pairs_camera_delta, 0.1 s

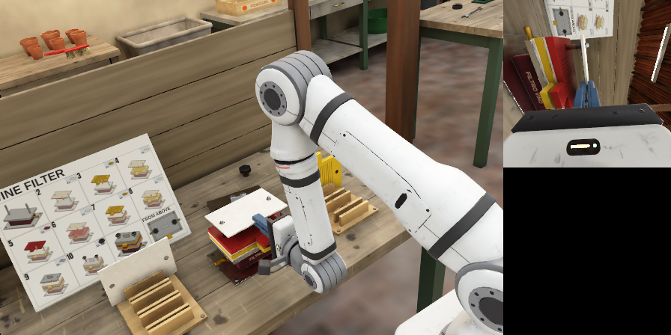R 17 124 1033, -55 -34 76, -14 -86 -49, 3. Base. Camera 771, -14 -85 -52

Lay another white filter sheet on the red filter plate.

position x=+0 y=+7 z=+5 rotation rx=-4.8 ry=+2.2 rz=-2.4 grip=-2 | base forward=+0 left=+0 turn_left=+0.0
